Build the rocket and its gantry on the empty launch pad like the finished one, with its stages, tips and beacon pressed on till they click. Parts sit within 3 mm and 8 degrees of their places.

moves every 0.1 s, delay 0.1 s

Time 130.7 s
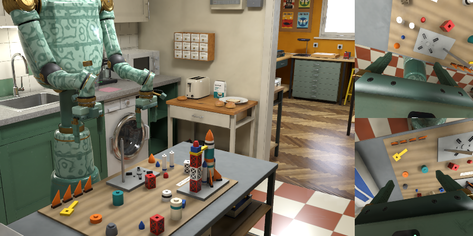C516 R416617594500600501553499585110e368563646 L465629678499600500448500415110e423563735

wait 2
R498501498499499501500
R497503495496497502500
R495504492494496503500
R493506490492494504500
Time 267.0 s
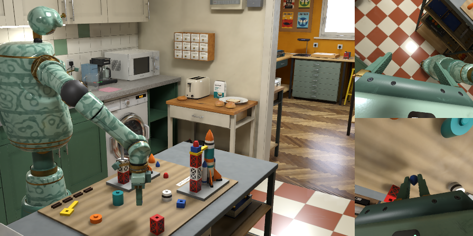C516 R464670570498600501493499600021e415566563 L349624807550587497493501400110e258587776

R491474547500490500500
R491475547501490501500
R491475547501490501500
R491475547500489501500
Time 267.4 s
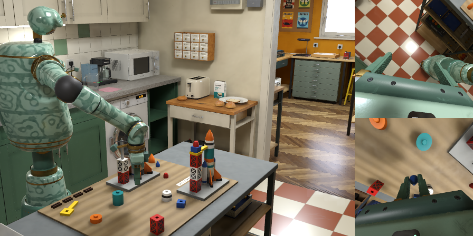C516 R460659590498600501478499598021e411562560 L349624807550587497493501400110e258587776

R492474547500489500500
R492474546501490500500
R491475546501490501500
R491475546500490501500
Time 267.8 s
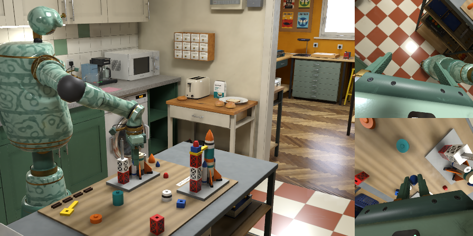C516 R456648610498600501463498593021e413561561 L349624807550587497493501400110e258587776

R491475547500490501500
R492478547500490500500
R492485546500490500500
R492501544500490501500
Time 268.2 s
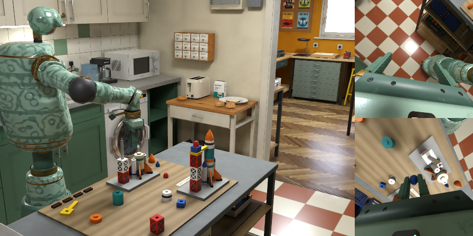C516 R452638630498600500449499586021e420563567 L349624807550587497493501400110e258587776

R493518540501491501500
R494531534501492500500
R494536528501494499500
R496534519500496499500
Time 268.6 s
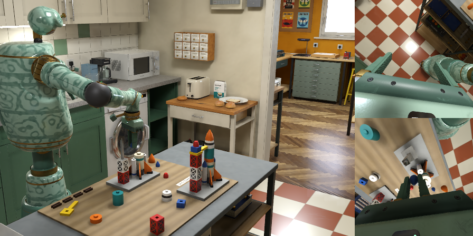C516 R449647646496600500438498578021e431570578 L349624807550587497493501400110e258587776

R499529511e508511514
R501521505e504507508
R502513502501500500500
R501507501
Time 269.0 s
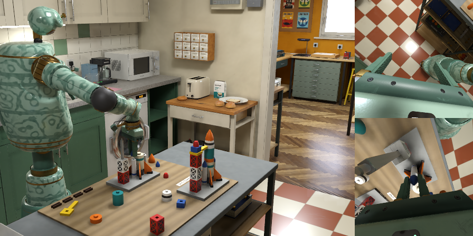C516 R448658651497600500436498577021e435576585 L349624807550587497493501400110e258587776

hold
hold
hold
R500501499
R500503499
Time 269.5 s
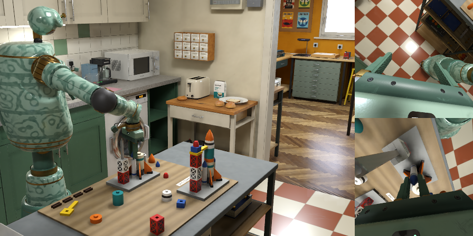C516 R449659651497600500436498577021e435577586 L349624807550587497493501400110e258587776

R500505500
R500506500
R500507500
R500510500
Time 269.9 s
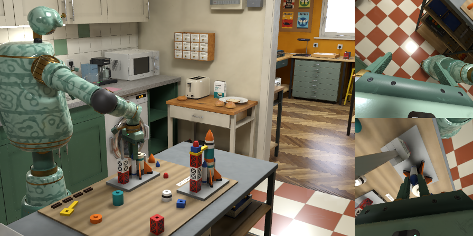C516 R449661651497600500436498577021e435578586 L349624807550587497493501400110e258587776

R500512499
R500513499
R500513499
R499514499
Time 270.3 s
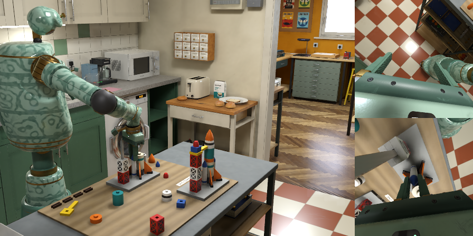C516 R449663651497600501436498577021e435579586 L349624807550587497493501400110e258587776

R499515499
hold
hold
R499510498
R499505498
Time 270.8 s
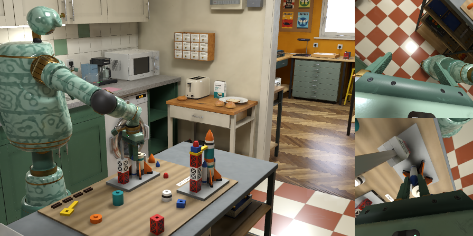C516 R449663651498600500436498577021e435579587 L349624807550587497493501400110e258587776

R499503498
R499501499
R499500499
R499500499499500500512
hold
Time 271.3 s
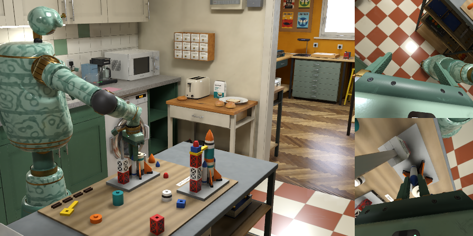C516 R449663651497600501436498577021e434579586 L349624807550587497493501400110e258587776

hold
hold
R500498500
R500492499
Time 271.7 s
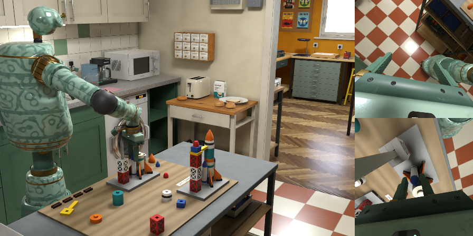C516 R449663651497600500436498577033e434579586 L349624807550587497493501400110e258587776

R499484499
R500479500
R502478504500499501500
R509483515500496501500
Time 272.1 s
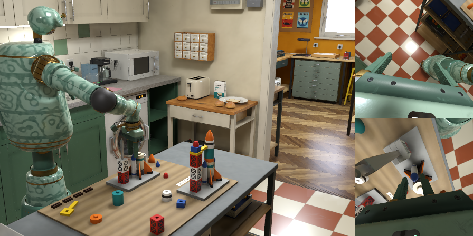C516 R449657650498600500436498577033e434576585 L349624807550587497493501400110e258587776

R517489526500493500505
R524496535500492500500
R526502539500491500500
R526510539500491500500
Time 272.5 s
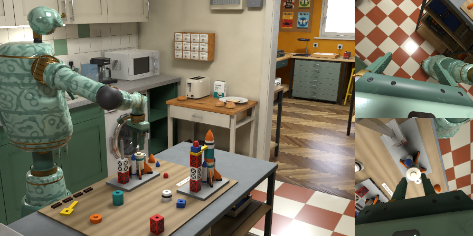C516 R455652661497600500430498571038e440576594 L349624807550587497493501400110e258587776

R524519537500491499500
R522527535500492499500
R521531532500492499500
R519532529501493499500
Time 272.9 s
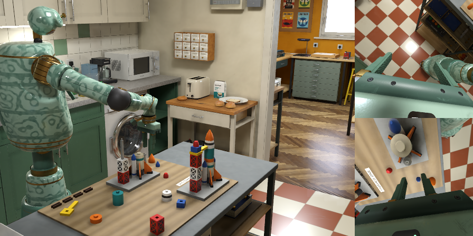C516 R466660677496600500421497561038e444583613 L349624807550587497493501400110e258587776

R516530525501494499500
R513526518500495499500
R509522513500497499500
R505518506
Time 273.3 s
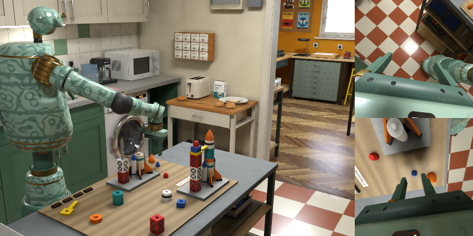C516 R473672688497600500416497554038e443590629 L349624807550587497493501400110e258587776

R502513501
R500506499
hold
hold
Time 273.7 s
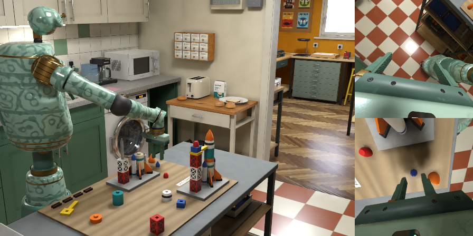C516 R474678690497600500415498553038e441593634 L349624807550587497493501400110e258587776

hold
R500505500
R500511500
R500516500
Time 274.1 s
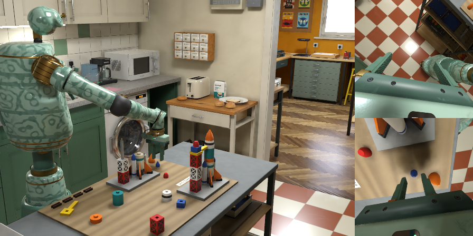C516 R474679690497600500415498553038e441594634 L349624807550587497493501400110e258587776

R500517500
R499516499
R500512500
R500507500
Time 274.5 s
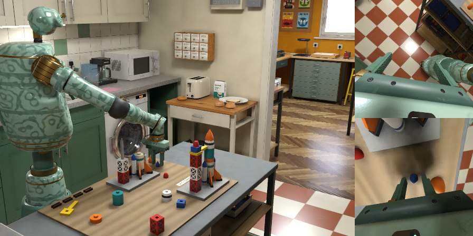C516 R474686690497600500415498553038e438597638 L349624807550587497493501400110e258587776

hold
hold
R500500500
R500500500500500500462
hold
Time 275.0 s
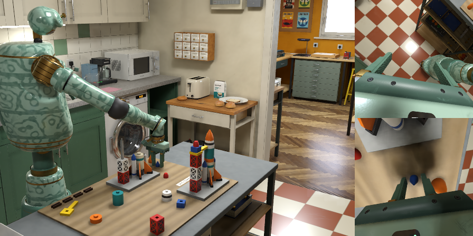C516 R474688690498600500415498553038e438598639 L349624807550587497493501400110e258587776

hold
hold
R500498500
R500492500
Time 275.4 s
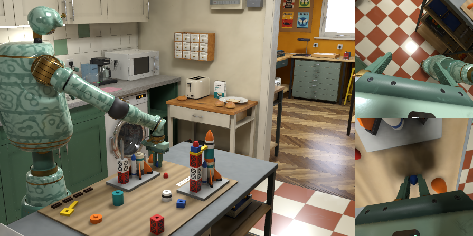C516 R474688690498600500415498553021e438598639 L349624807550587497493501400110e258587776

R499484498
R496476493e511485478
R493469488
R490463482500501501500
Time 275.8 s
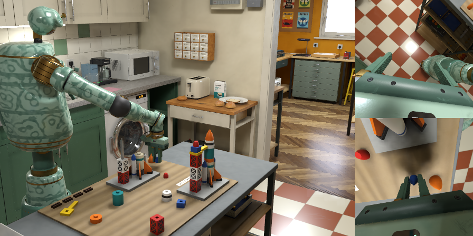C516 R473680688498600500415498553021e440595633 L349624807550587497493501400110e258587776

R487460478500502501500
R485459476500502501500
R485461475500502501500
R485468475499502501500
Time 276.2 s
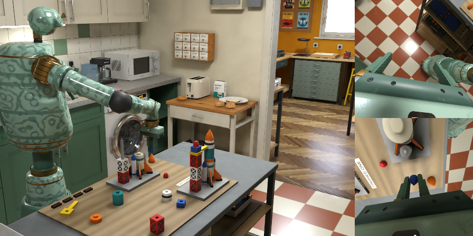C516 R468663679498600501416498555021e444586617 L349624807550587497493501400110e258587776

R485477476499502501500
R487486479500502501500
R490494482500502500500
R493505488
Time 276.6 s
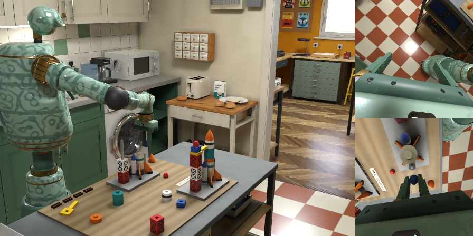C516 R462654669497600500418498557021e443579604 L349624807550587497493501400110e258587776

R495513493
R497514496
R498511498
R499506499
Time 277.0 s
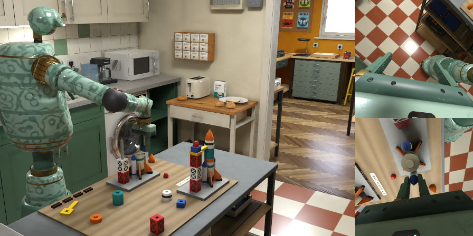C516 R460659666497600500418498558021e441581601 L349624807550587497493501400110e258587776

hold
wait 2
R500501499
R499502499
R499504499
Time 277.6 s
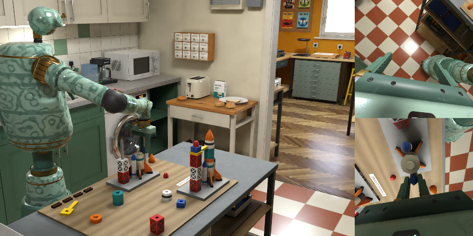C516 R460660666497600500418498558021e441581601 L349624807550587497493501400110e258587776

R499506499
R500508499
R500510499
R500512499
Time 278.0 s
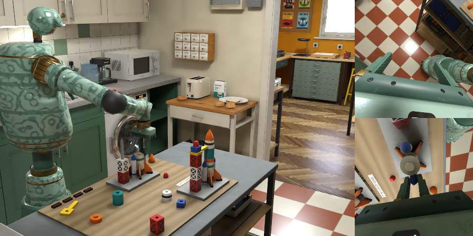C516 R460661666498600500418498558021e441582601 L349624807550587497493501400110e258587776

R500514499
R500516499
R500514499
R499515498
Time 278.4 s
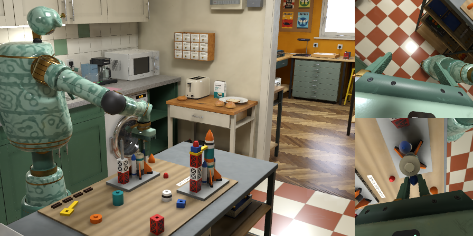C516 R460663666498600500418498558021e441583601 L349624807550587497493501400110e258587776

hold
hold
R499510498
R499505498
R499503498
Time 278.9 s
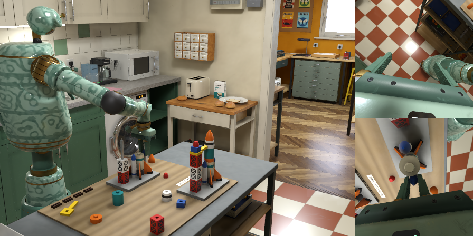C516 R460663666498600501418498558021e441583601 L349624807550587497493501400110e258587776

R499501499
R499500499
R499500499499500501512
R500500499
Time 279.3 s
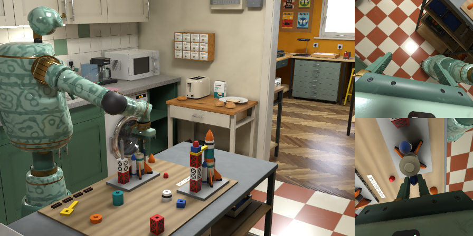C516 R460663666498600500418498558021e441583601 L349624807550587497493501400110e258587776

hold
hold
R500498500
R501490501
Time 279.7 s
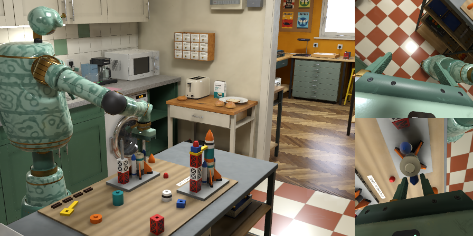C516 R460663666497600500418498558033e441583601 L349624807550587497493501400110e258587776

R502482501
R503477497
R504477490
R508482474
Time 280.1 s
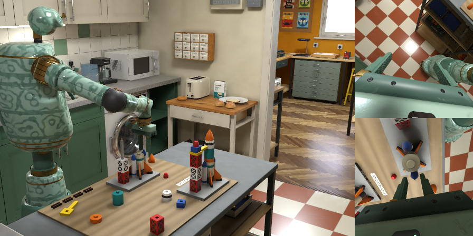C516 R460656665497600500418498558033e441580600 L349624807550587497493501400110e258587776

R511490458
R511498446
R510504439
R506508437
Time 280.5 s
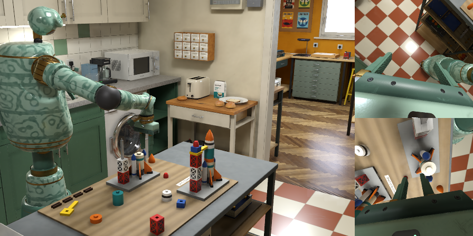C516 R465651650497600500418498558033e436575587 L349624807550587497493501400110e258587776

R502509437500500500527
R497509437
R491509437
R485511438
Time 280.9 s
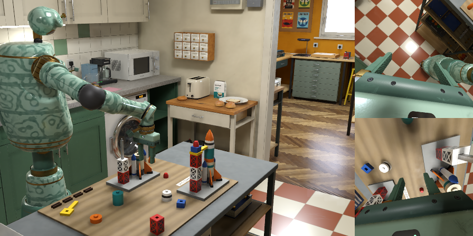C516 R466655622497600501418497558060e425570572 L349624807550587497493501400110e258587776

R480512440
R474513443500499500500
R469514446
R464515449
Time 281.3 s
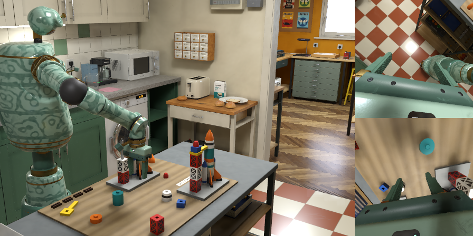C516 R458660596498600501418498557060e412563561 L349624807550587497493501400110e258587776

R461516453
R458518457e479487490
R457518461
R461516467
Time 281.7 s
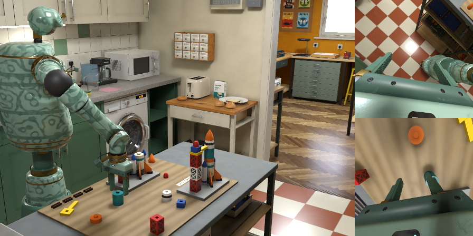C516 R442667575498600501418498557060e403555556 L349624807550587497493501400110e258587776

R465514473
R473513481
R481513487
R490512493
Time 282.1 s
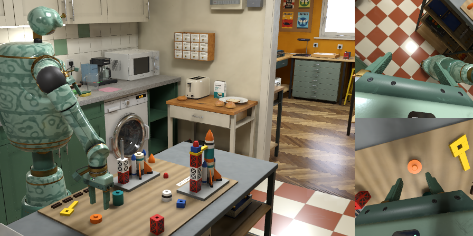C516 R427673563498600501418498558060e399553555 L349624807550587497493501400110e258587776

R497511498
R499507500
R500502500
hold
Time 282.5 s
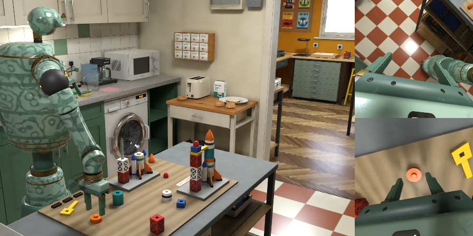C516 R424678561498600501419498558060e401555555 L349624807550587497493501400110e258587776

hold
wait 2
R500500501
hold
hold
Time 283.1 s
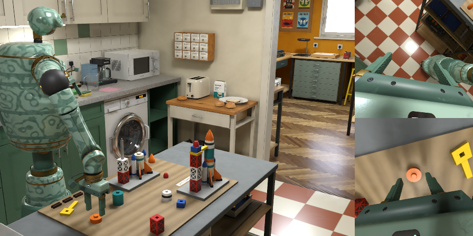C516 R424678562498600501419498558060e401555555 L349624807550587497493501400110e258587776

hold
R500505500
R500510500
R500513500
R500515500
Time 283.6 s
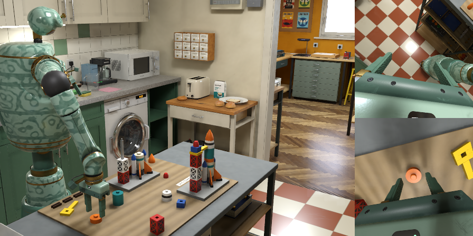C516 R424680562498600501418498558060e402557556 L349624807550587497493501400110e258587776

R500513500
R500510500
R500506499
hold
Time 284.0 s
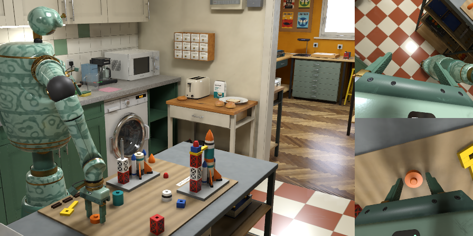C516 R424686562498600501419498558060e406562557 L349624807550587497493501400110e258587776

R500500500
R500500500500500500460
R500500500500500500460
R500500500500500500460
